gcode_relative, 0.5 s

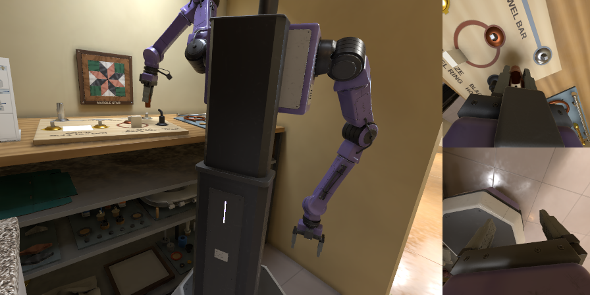R 200 -242 421, 0 0 -100, 0 -100 0, 94. L 154 592 982, -6 16 -99, 92 39 1, 29. Base. Camera -740 -228 1082, 88 39 -27, 43 -90 7

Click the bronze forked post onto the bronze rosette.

T2 G91 G1 X-63.2 Y19.0 Z-28.6 A-0.1 B0.0 C14.6 S19.3
